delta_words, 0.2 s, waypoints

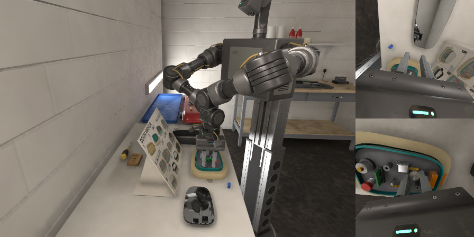R 155 568 1002, 0 100 0, -27 0 96, 25. L 129 477 741, 0 100 -1, -100 0 7, 29. Base. Camera 625, 0 35 94, 100 0 0

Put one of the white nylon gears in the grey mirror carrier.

R down 2 near 2 tipaway 0 close 25 L near 1 B500500500
